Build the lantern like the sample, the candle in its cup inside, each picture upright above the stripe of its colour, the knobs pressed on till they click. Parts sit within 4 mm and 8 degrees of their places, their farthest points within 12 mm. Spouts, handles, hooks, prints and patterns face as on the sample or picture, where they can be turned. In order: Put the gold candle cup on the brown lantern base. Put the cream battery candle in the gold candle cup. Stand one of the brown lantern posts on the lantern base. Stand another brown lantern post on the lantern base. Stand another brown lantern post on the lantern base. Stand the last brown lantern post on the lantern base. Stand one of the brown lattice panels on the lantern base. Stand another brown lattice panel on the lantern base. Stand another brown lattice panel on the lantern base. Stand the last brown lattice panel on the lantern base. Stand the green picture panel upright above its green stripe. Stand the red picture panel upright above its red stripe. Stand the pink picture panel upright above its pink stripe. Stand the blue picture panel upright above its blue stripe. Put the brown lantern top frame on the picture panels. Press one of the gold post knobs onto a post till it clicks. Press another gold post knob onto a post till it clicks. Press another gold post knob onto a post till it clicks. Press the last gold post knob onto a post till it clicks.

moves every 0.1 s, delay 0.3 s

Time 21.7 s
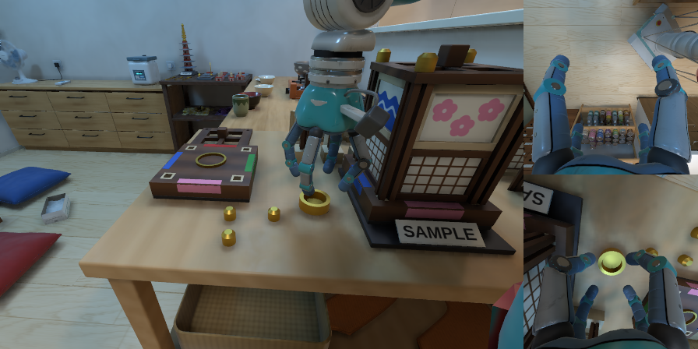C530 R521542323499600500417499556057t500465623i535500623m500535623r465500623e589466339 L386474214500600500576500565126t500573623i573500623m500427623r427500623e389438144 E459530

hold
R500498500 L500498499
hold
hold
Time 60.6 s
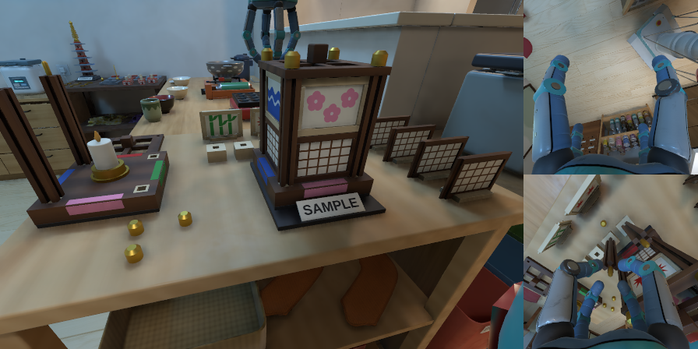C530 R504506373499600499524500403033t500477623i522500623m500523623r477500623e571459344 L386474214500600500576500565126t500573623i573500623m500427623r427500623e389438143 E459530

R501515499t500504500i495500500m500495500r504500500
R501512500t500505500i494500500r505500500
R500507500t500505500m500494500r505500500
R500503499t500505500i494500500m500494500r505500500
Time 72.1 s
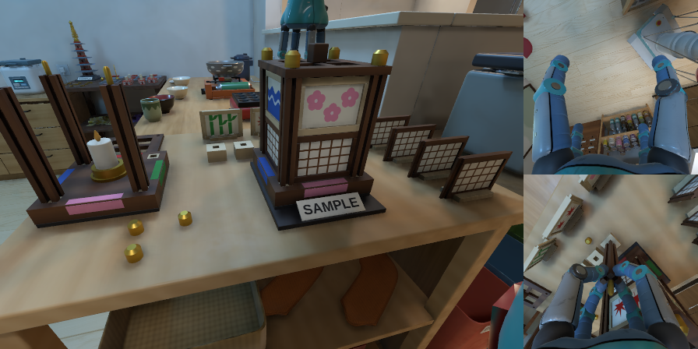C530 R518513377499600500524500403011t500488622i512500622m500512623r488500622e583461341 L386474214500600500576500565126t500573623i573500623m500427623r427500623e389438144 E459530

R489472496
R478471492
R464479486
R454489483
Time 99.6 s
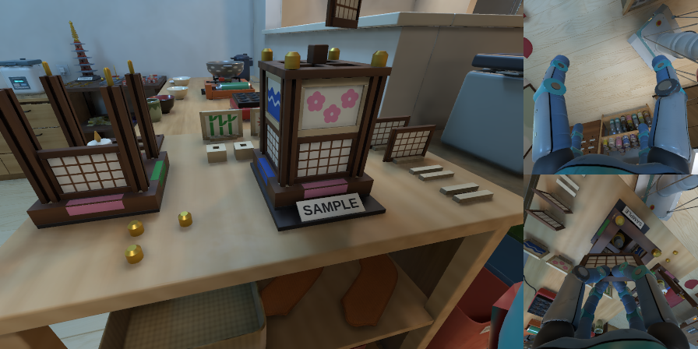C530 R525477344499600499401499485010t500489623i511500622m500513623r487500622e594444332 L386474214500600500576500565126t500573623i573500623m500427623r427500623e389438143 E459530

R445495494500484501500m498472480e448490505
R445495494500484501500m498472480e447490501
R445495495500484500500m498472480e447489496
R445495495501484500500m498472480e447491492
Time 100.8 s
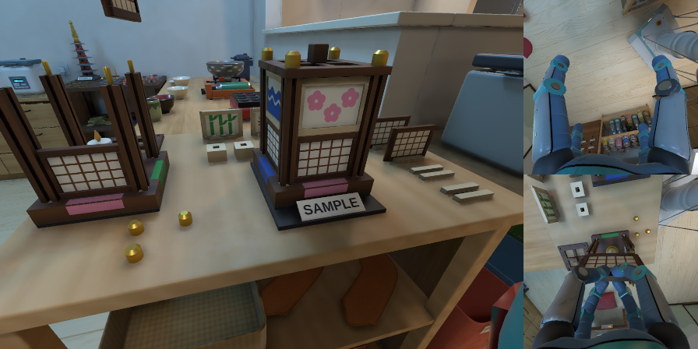C530 R455476337500600499440499420010t500489623i511500622m500513623r487500622e526442333 L386474214500600500576500565126t500573623i573500623m500427623r427500623e389438144 E459530

R501504499t499519488m498472480
Rt499519488m498472480
Rt499519488m498472480
Rt499519488m498472480
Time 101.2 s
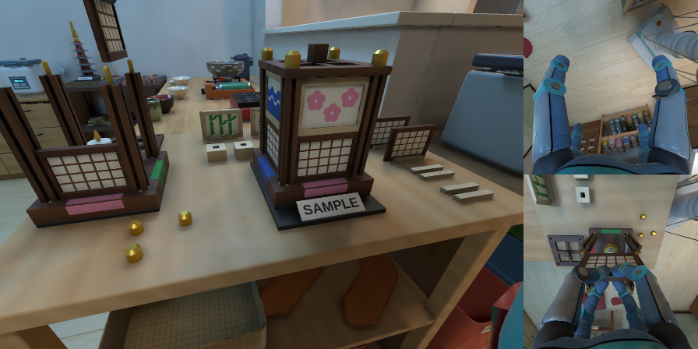C530 R451487337499600499449499414010t500489623i511500622m500513623r487500622e523448334 L386474214500600500576500565126t500573623i573500623m500427623r427500623e389438143 E459530

Rm498472480
Rm498472480
R501497499m498472480
Rm498472480
Rm498472480
Rm498472480
Rm498472480
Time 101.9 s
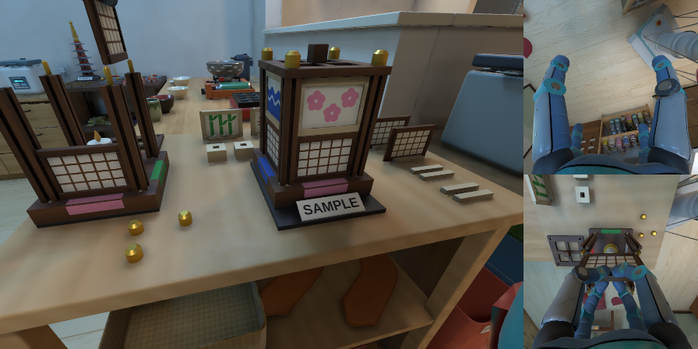C530 R451487337499600499449499414010t500489623i511500622m500513623r487500622e523448334 L386474214500600500576500565126t500573623i573500623m500427623r427500623e389438143 E459530

Rm498472480
R501499500500501500500m498472480
R502501501500502500500t499519487m498472480
R502503501t499519487m498472480
R501503500t499519487m497472480
R500503499t499519488m497472480e501499500
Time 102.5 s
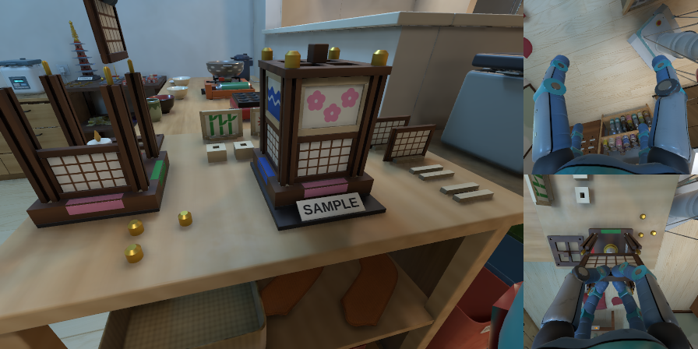C530 R451487337499600499448499414010t500489623i511500622m500513623r487500622e523448334 L386474214500600500576500565126t500573623i573500623m500427623r427500623e389438144 E459530

R500504499t499519488m497472480
R501504499t499519488m497472480
R501504499t499519488m497472480
R501504500t499519488m497472480
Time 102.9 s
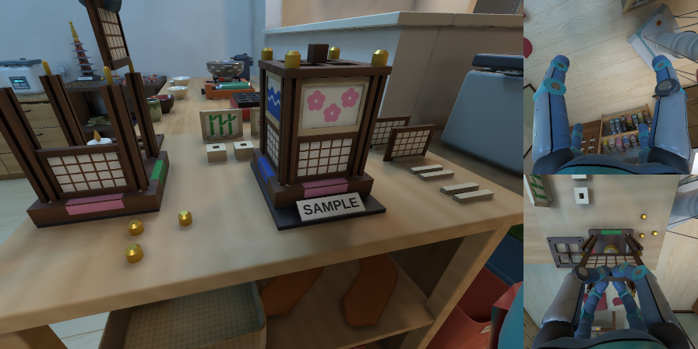C530 R451489337499600499447499415010t500489623i511500622m500513623r487500622e523448334 L386474214500600500576500565126t500573623i573500623m500427623r427500623e389438144 E459530

R501504499t499519488m497472480
R501503499t499519488m497472480
R500503500t499519488m497472480
R500504500t499519488m497472480
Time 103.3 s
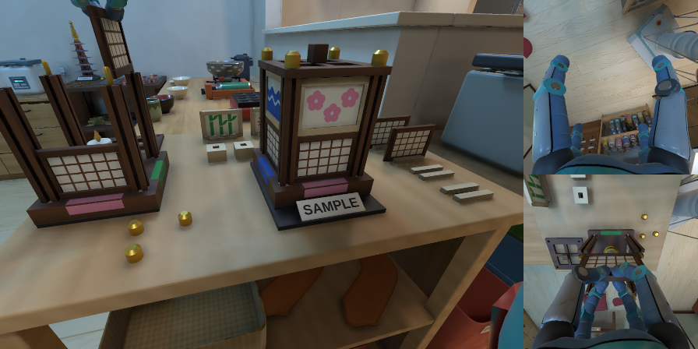C530 R451491337499600499448499415010t500489623i511500622m500513623r487500622e524449335 L386474214500600500576500565126t500573623i573500623m500427623r427500623e389438143 E459530

R500504499t499519488m497472480
Rt499519488m497472480
R501499499t499519488m497472480
Rt499519488m497472480
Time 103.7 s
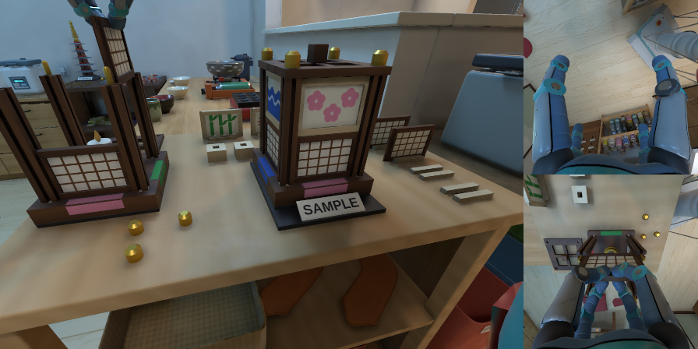C530 R451494337499600499448499415010t500489623i511500622m500513623r487500622e524450335 L386474214500600500576500565126t500573623i573500623m500427623r427500623e389438143 E459530

Rt499519488m497472480
R501499499t499519488m497472480
R501504499t499519488m497472480
R501511500t499519488i477500485m497472480
R500522500t499519488m497472480
R500532499t499519487m497472479
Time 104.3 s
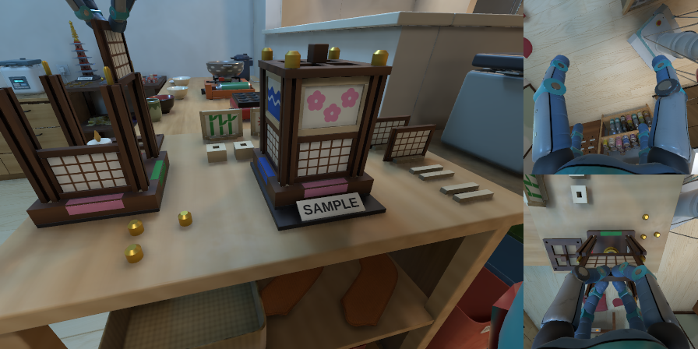C530 R451494337499600499447499415010t500489623i511500622m500513623r487500622e524451335 L386474214500600500576500565126t500573623i573500623m500427623r427500623e389438143 E459530

R501538499t499519487m497472479
R501539499t499519488m497472480e502519504
R500539500t499519488m497472480e500517502
R500537499500501501500t499519488m497472480
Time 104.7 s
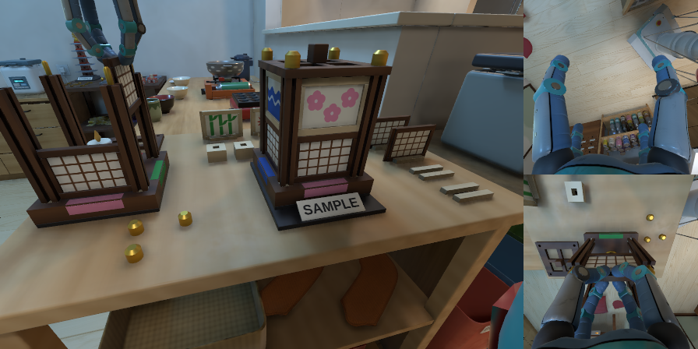C530 R451506337499600499447499415010t500489623i511500622m500512623r487500622e524456337 L386474214500600500576500565126t500573623i573500623m500427623r427500623e389438143 E459530

R500531499t499519488m497472480
R500521499500500500500t499519488m497472480
R501514500t499519488m497472480
R501508499t499515491i482500489m498478486r520500488
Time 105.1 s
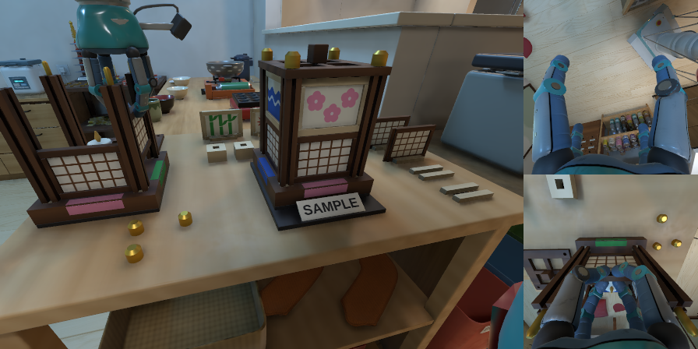C530 R451523337499600499446498416010t500489623i511500622m500512623r487500622e525464338 L386474214500600500576500565126t500573623i573500623m500427623r427500623e389438143 E459530

R501503500t500505497i494500497m499492496r507500497
Rt500499500i501500500m500501500r499500500
R500499499t500498500i502500500m500502500r498500500
Rt500497500i503500500m500503500r497500500
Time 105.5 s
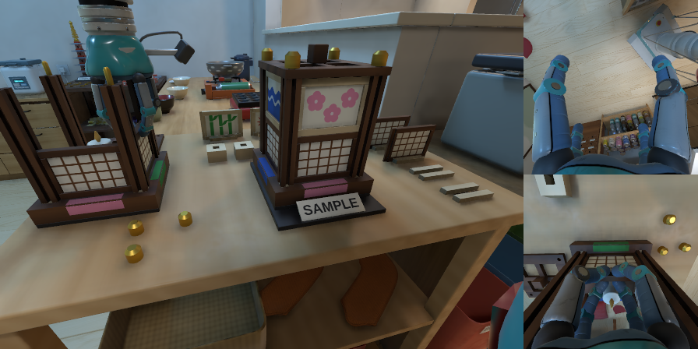C530 R451529337499600499447499415010t500489623i511500622m500513623r487500622e524469338 L386474214500600500576500565126t500573623i573500623m500427623r427500623e389438143 E459530

Rt500496500i503500500m500503500r497500500
R501499500t500494500i505500500m500504500r495500500
Ri506500500m500504499r494500500
Ri504500501m500502500r497500501
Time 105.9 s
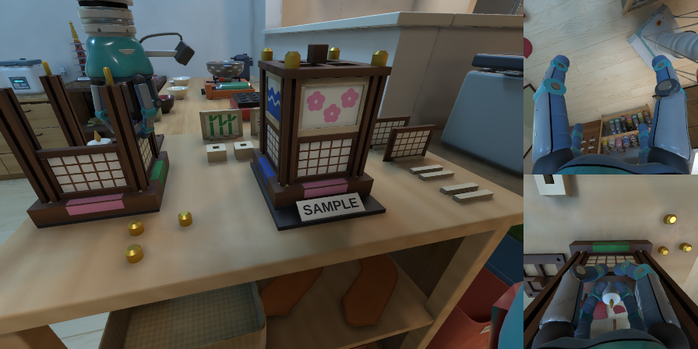C530 R451529337499600499447499415017t500486623i515500622m500516623r484500623e524469338 L386474214500600500576500565126t500573623i573500623m500427623r427500623e389438143 E459530

R500495499t500499500i501500501r500500501
R500491499
R500482500r502500500
R501471500
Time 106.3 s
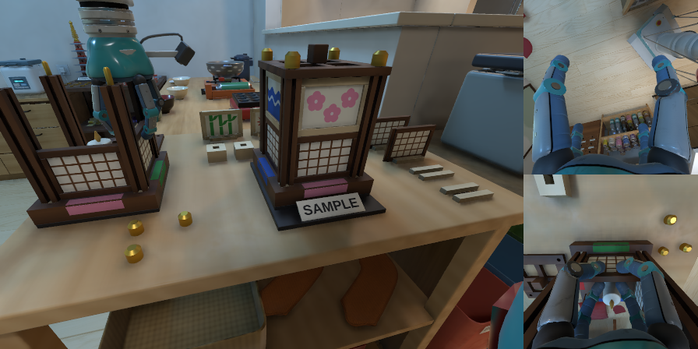C530 R451530337499600499447499415025t500481623i520500623m500519623r479500623e524469338 L386474214500600500576500565126t500573623i573500623m500427623r427500623e389438143 E459530

R501461499
R501454499e500475498 Le500500500
R500453499
R500458500
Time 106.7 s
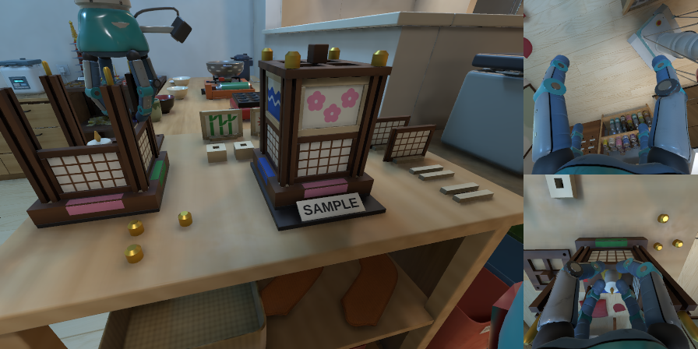C530 R451520337499600499447499415026t500480623i519500623m500519623r480500623e525466338 L386474214500600500576500565126t500573623i573500623m500427623r427500623e389438143 E459530

R500468500
R501479499
R501488499
R501494500
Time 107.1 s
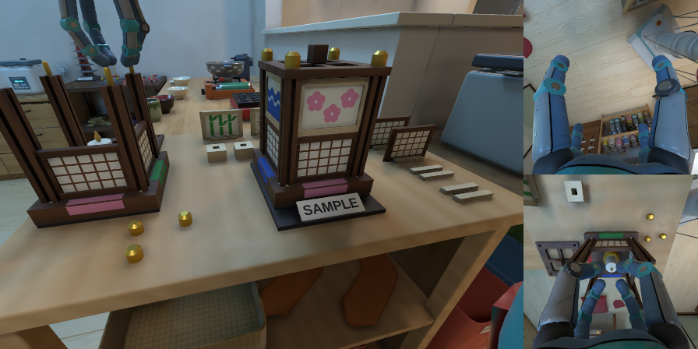C530 R451502337499600499447499415026t500480623i519500623m500519623r481500623e524456337 L386474214500600500576500565126t500573623i573500623m500427623r427500623e389438144 E459530

hold
hold
hold
hold
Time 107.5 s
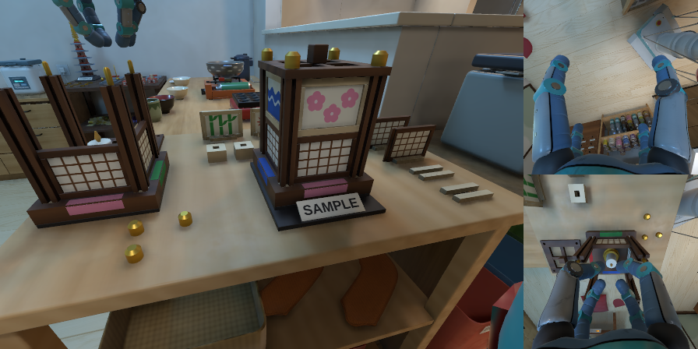C530 R451498337499600499447499415026t500480623i519500623m500519623r481500623e524453336 L386474214500600500576500565126t500573623i573500623m500427623r427500623e389438143 E459530

R501499500
R502499501500501500500 L501499498 B500500503
R503499501 L501499496500499500500 B500500507
R504499501 L501498494 B499500511
R505498501500501500500 L501498491500498500500 B499500515
R506497502 L501498491 B499501517
R508499504500502500500 L500499493500499500500 B499501519
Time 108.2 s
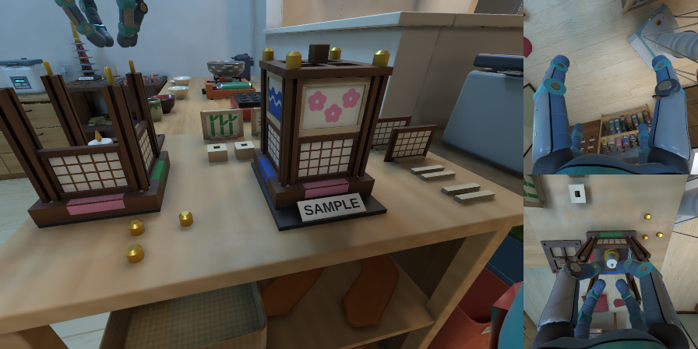C530 R452498338499600499446499416026t500480623i519500623m500519623r481500623e525453336 L386474214500600500575500566126t500573623i573500623m500427623r427500623e390438143 E459530

R511499505500503500500 L499499494500499500500 B499502521
R513498505500503500500 L500499493 B499503522
R515498506500504500500 L500499494500499500500 B498504523
R516499506500504500500 L499498496 B498505523
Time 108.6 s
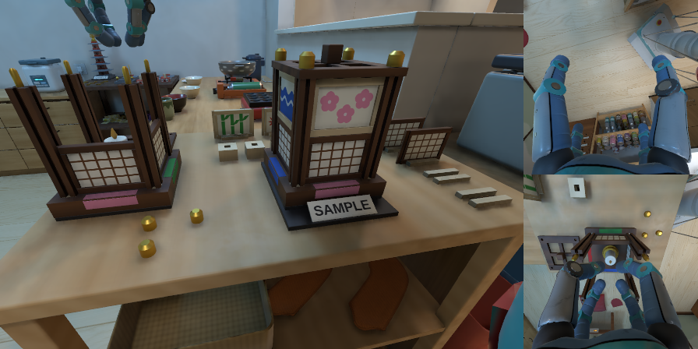C530 R454498339499600499445499417026t500480623i519500623m500519623r481500623e527453337 L386474211500600500574500567126t500573623i573500623m500427623r427500623e391439140 E459530

R517499506500504500500e516498505 L499498497 B499506524
R516499506500504500500e516496504 L499499497 B499507524
R516499506500504500500 L499499498 B499508522
R517498504500504500500 L500499498 B499508522
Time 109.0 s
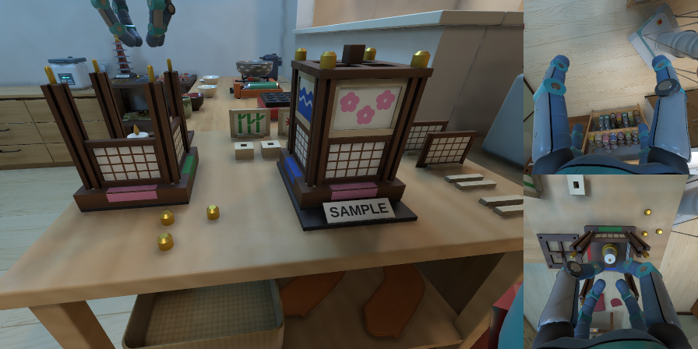C530 R460498342499600499440499420026t500480623i519500623m500519623r481500623e533453340 L386474208500600500573500568126t500573623i573500623m500427623r427500623e391440138 E459530

R516498504500504500500 L500498499 B500509520
R514498504500503500500 L499499501 B500510519
R513498503500503500500 L498499502500501500500 B500511514
R513499503500503500500 L499499504 B500511511
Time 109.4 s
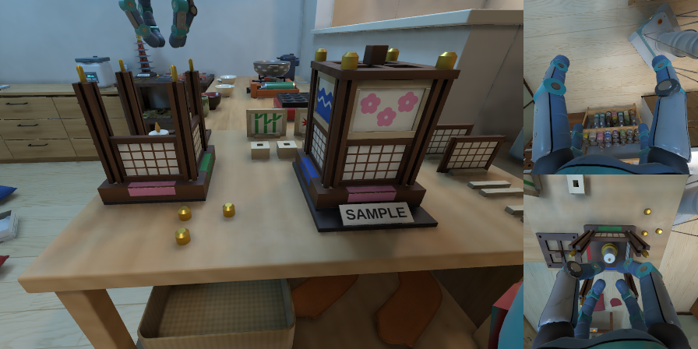C530 R467498345499600499435499424026t500480623i519500623m500519623r481500623e540452341 L385474208500600500573500568126t500573623i573500623m500427623r427500623e392440138 E459530

R512498501500502500500 L500498504500501500500 B501512508
R509498501500502500500 L500498505500502500500
R507499501500502500500 L500499505
R507499501 L500499505500502501500
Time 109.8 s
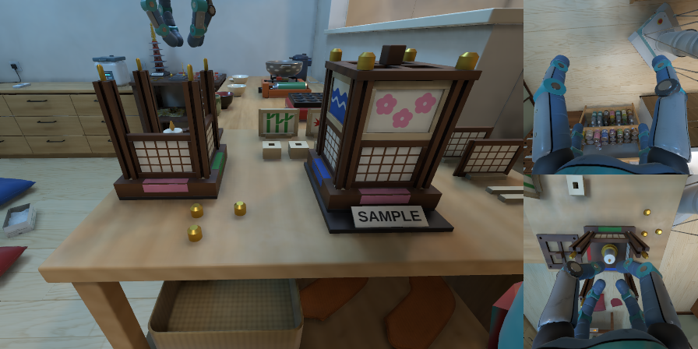C530 R473498346499600499432499427026t500480623i519500623m500519623r481500623e546452342 L384474209500600500574500567126t500573623i573500623m500427623r427500623e391440139 E459530

R506499501500501500500 L500499504
R503499500 L500499502
L500499501
R501498499
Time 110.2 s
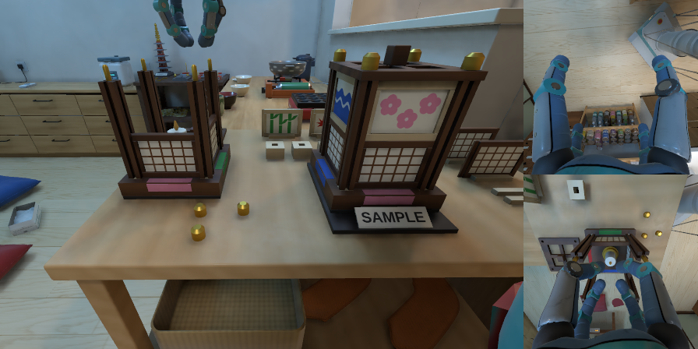C530 R476498347499600499430499429026t500480623i519500623m500519623r481500623e549452343 L384474211500600500576500565126t500573623i573500623m500427623r427500623e390439141 E459530

hold
hold
R501493499500502500500 B500500500
R504486499500504500500
